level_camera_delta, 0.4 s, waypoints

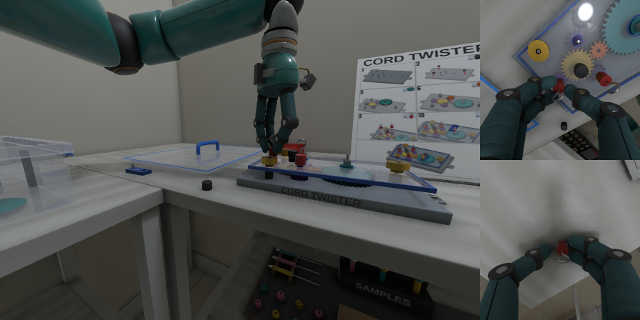R 566 82 56, 1 100 0, 90 -1 44, 22, tips 0 -20 146, 12 19 146, -12 19 146. L 63 37 320, -2 100 -1, 35 0 -94, 7, tips 0 13 145, 12 -12 147, -12 -9 146. Base. Head 28 12. Camera 102, 0 21 98, 100 0 0

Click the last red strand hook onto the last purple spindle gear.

R500500500500500500485t500509500i500493500m500493500 L500503500500500500507t500504500i500496500m500496500 B500500500
